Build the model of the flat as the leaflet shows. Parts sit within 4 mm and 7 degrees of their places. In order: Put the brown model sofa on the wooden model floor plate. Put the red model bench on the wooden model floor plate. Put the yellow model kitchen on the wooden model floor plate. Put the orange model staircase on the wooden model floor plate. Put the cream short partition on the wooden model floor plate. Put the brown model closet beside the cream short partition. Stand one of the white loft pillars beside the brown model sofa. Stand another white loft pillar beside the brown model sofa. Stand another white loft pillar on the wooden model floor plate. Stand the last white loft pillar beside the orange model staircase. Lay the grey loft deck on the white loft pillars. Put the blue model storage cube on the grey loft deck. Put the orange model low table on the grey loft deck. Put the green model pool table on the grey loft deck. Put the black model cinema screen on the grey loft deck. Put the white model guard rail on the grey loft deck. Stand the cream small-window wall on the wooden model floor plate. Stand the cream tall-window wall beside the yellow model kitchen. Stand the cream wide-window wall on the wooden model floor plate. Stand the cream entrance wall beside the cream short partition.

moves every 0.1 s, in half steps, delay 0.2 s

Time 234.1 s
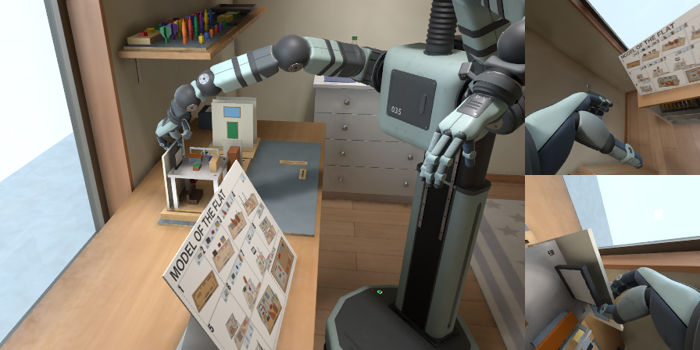C527 R432629552516589543402511515014t513526604i520553606m505551605r492534555e518556532 L570576404501600501587499549081t513510603i518411604m503411605r489410602e597510475

R503470501
R503488501
hold
hold
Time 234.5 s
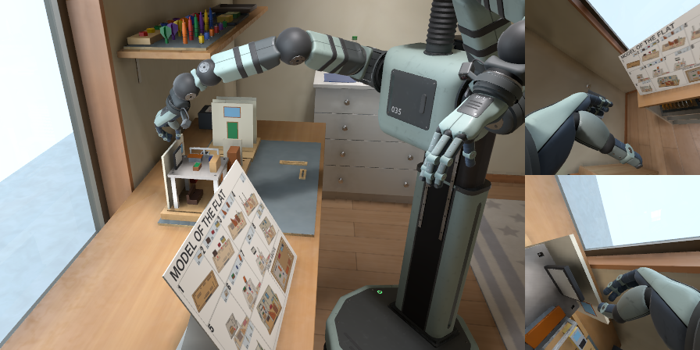C527 R432622551516589543402511514013t513527604i520553606m505551605r492534555e519553533 L570576404500600501587499549081t513510603i518411604m503411605r489410602e597510475

hold
R510492512500492500500t500498500i500501500m501502501
R520486523500482500500
R533484540500468500500
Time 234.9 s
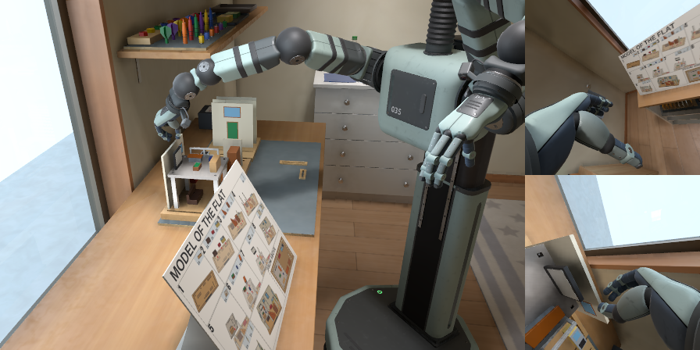C527 R432622552516589543402511514013t513527604i520553606m505552605r492534555e520552533 L570576403501600501587499549081t513510603i518411604m503411605r489410602e597510475

R547490556500454500500m500501500
R555496569500444500500
R557500574500440500500e510466518
R558504578500440500500
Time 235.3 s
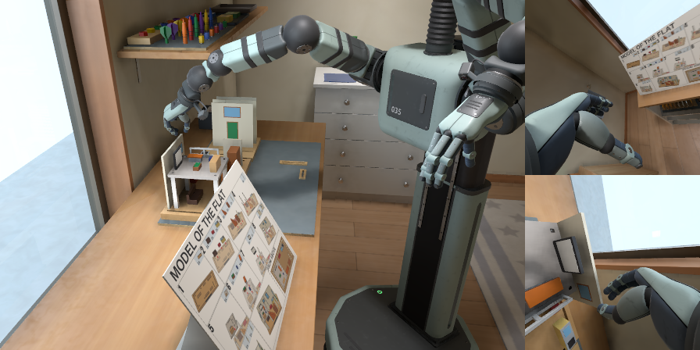C527 R440620562503588546402511486016t513525604i520553606m506554605r492534555e526542531 L570576403501600501587499549081t513510603i518411604m503411605r489410602e597510475

R559504580500440500500
R556506577499442498500
R551506574499446498500
R542506560500456500500
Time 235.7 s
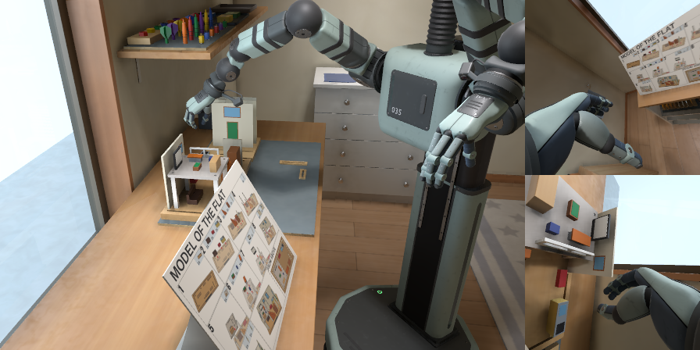C527 R451620578483589543417511445016t513525604i520553606m506554605r492534555e523535544 L570576403501600501587499549081t513510603i518411604m503411605r489410602e597510475

R533504544500466500500
R520502523500480500500
hold
hold
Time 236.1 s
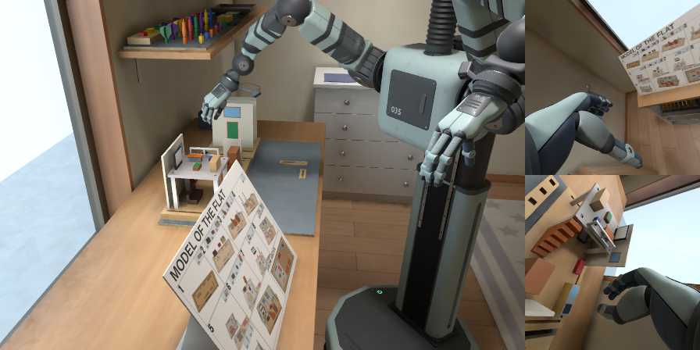C527 R459622590471589536437511423016t513525604i520553606m506554605r492534555e519533558 L570576404501600501587499549081t513510603i518411604m503411605r489410602e597510475

hold
hold
hold
B498499495
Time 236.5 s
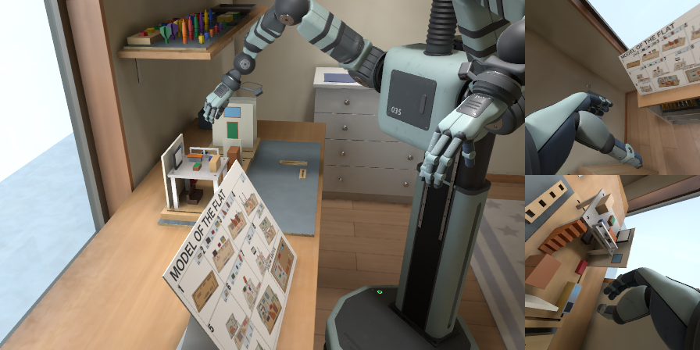C527 R459622590471589536438511422016t513525604i520553606m506554605r492534555e519533559 L570576403501600501587499549081t513510603i518411604m503411605r489410602e597510475

B491497481
B482495463
B475494451
B474494450
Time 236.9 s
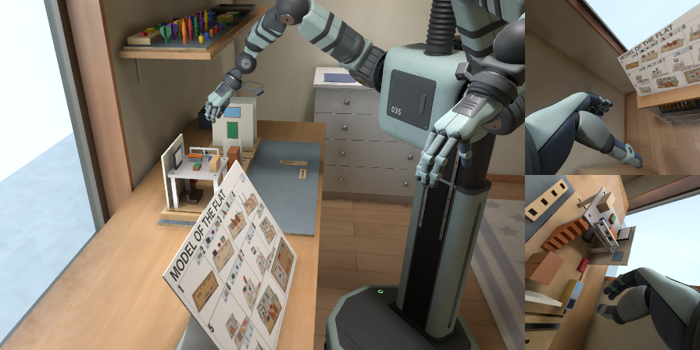C527 R462622597472589537435511425016t513525604i520554606m506554605r492534555e523533567 L566577406501600501589499546081t513510603i518411604m503411605r489410602e596510479

B479494460
B489497477
R495500489
hold
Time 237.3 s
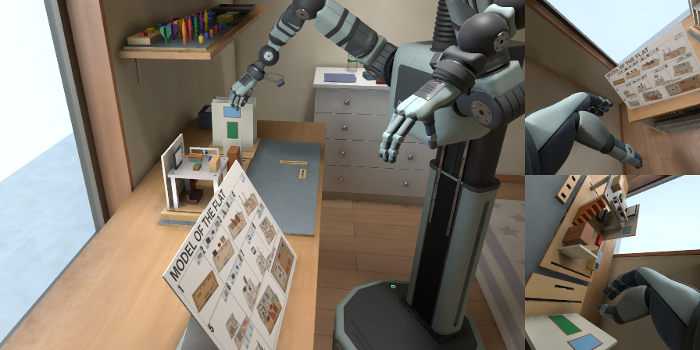C527 R481621627477589539426510434016t513525604i520554606m506554605r492534555e534533584 L559575424500600500594500534081t513510603i518411604m503411605r489410602e596510489

hold
hold
hold
hold
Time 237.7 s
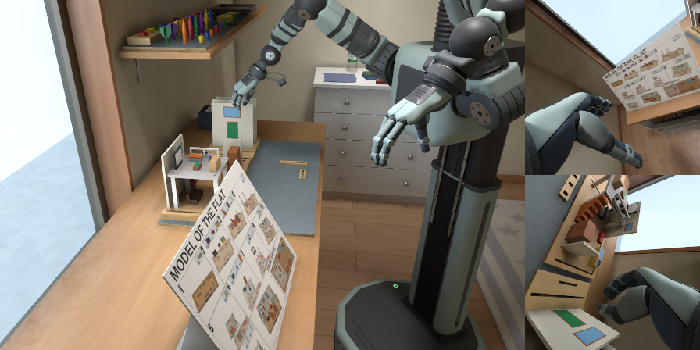C527 R479622624478589540426511434016t513525604i520554606m506554605r492534555e534533584 L557577421501600501594498534081t513510603i518411604m503411605r489410602e596510488

hold
hold
hold
R503498501500498500500
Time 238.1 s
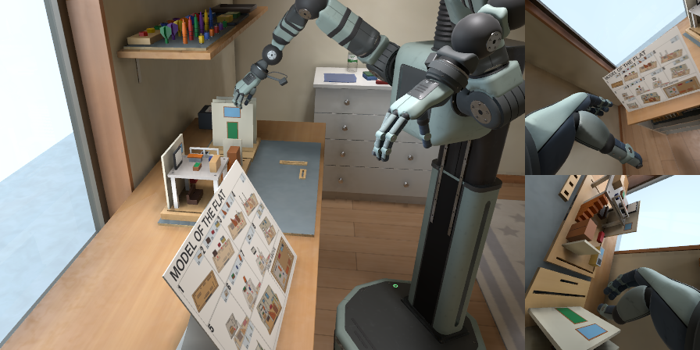C527 R480622626477589540426511434016t513525604i520554606m506554605r492534555e534533584 L558576423501600501594499534081t513510603i518411604m503411605r489410602e596510488

R503496519500488504500
R498494539497478508500
R494496562495464512500
R490498577494454514500e513530647
